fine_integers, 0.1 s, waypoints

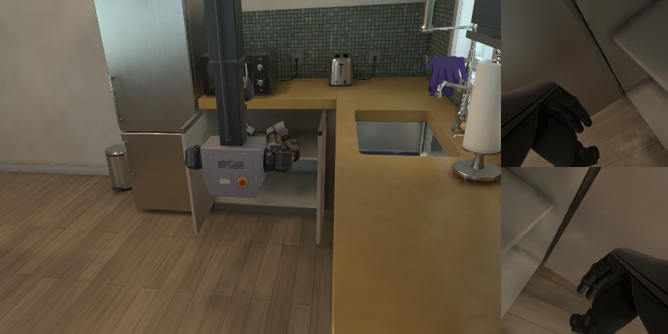R 670 -194 529, 0 21 -98, -13 -97 -21, 28, tips 15 25 124, 22 68 125, 5 69 125, -13 69 121, -33 70 109. L 672 192 529, 0 -21 -98, 11 -97 21, 28, tips 15 -25 124, 22 -68 125, 5 -68 125, -13 -69 122, -33 -70 109. Base. Camera -1670 -464 1528, 89 21 -41, 20 -98 -6
66998,-19392,52934,-29205,1881,136,2821,1464,2522,12383,2237,6814,12527,500,6872,12478,-1274,6892,12141,-3281,6967,10932,67163,19218,52944,29218,1655,-214,2793,1474,-2536,12402,2238,-6835,12535,500,-6822,12524,-1270,-6858,12159,-3285,-6988,10944,0,0,0

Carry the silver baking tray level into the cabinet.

67431,-19454,53083,-29348,1965,107,2832,1470,2492,12384,2270,6909,12509,500,6865,12482,-1300,6883,12145,-3318,6942,10932,67529,19139,53086,29211,1653,-192,2919,1512,-2589,12375,2209,-6831,12536,500,-6813,12526,-1302,-6916,12165,-3335,-7051,10944,-860,12,0
